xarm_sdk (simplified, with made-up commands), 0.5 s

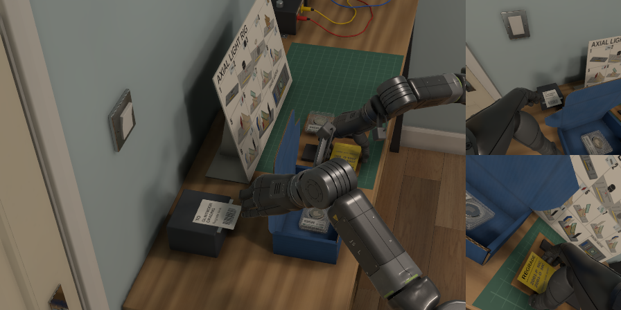R 547 -259 22, -1 -7 -100, 99 -12 0, 73, tips 15 3 124, 21 90 126, 4 91 125, -12 91 121, -27 91 109. L 650 100 214, -1 -50 -87, -100 2 0, 96, tips 15 12 123, 21 -106 124, 4 -106 125, -13 -107 122, -28 -104 102. Base. Camera 480 1132 1257, 18 -73 -66, -98 -19 -5
right.set_servo_cartesian([547.2, -259.1, 21.9, 180.0, 3.8, 83.4])
right.set_gripper_position(644)
right.move_thumb(14.9, 2.7, 124.1)
right.move_index(21.3, 90.2, 125.6)
right.move_middle(4.4, 90.8, 124.9)
right.move_ring(-12.2, 90.5, 121.2)
right.move_little(-27.2, 91.1, 108.5)
left.set_servo_cartesian([649.9, 100.0, 214.3, 180.0, -29.7, -91.3])
left.set_gripper_position(850)
left.move_thumb(15.1, 12.0, 123.1)
left.move_index(21.1, -105.7, 124.2)
left.move_middle(4.0, -106.2, 125.3)
left.move_ring(-12.5, -106.9, 121.5)
left.move_little(-28.1, -104.4, 102.2)
base.move(0.0, 0.0, 0.0)

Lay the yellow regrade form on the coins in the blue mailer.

right.set_servo_cartesian([547.2, -259.2, 21.8, 180.0, 3.8, 83.4])
right.set_gripper_position(539)
right.move_thumb(14.9, 7.6, 124.2)
right.move_index(21.3, 84.1, 125.5)
right.move_middle(4.4, 83.4, 124.9)
right.move_ring(-12.1, 81.2, 121.2)
right.move_little(-27.2, 86.1, 109.5)
left.set_servo_cartesian([649.8, 100.0, 214.4, 180.0, -29.7, -91.3])
base.move(0.0, 0.3, 0.0)
